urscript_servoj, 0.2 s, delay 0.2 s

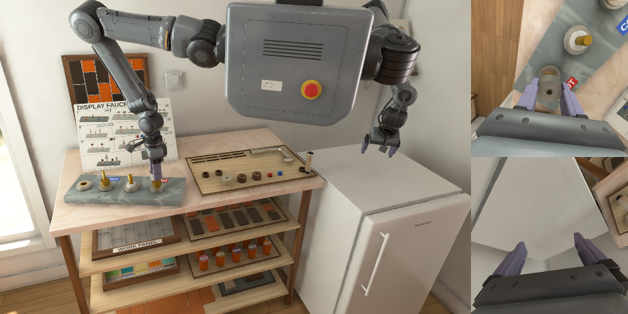R joints 106 -7 146 127 44 -41 162, 389 -359 188, 47 0 -88, 0 100 0, 94. L joints 27 103 -100 126 -19 -23 44, 97 470 108, 0 0 -100, 78 63 0, 43. Torso joints 616. Base. Camera -861 -42 766, 86 18 -48, 23 -97 4
servoj([1.8549, -0.1252, 2.5516, 2.2141, 0.7688, -0.7158, 2.8341]) # right
rq_move(0) # right
servoj([0.4704, 1.7968, -1.7368, 2.2010, -0.3360, -0.3977, 0.7734]) # left
rq_move(137) # left
set_torso([0.616])
set_base([0.000, 0.000, 0.0000])

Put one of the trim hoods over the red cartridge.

servoj([0.4639, 1.7698, -1.7448, 2.1779, -0.3201, -0.4021, 0.7708]) # left
rq_move(164) # left
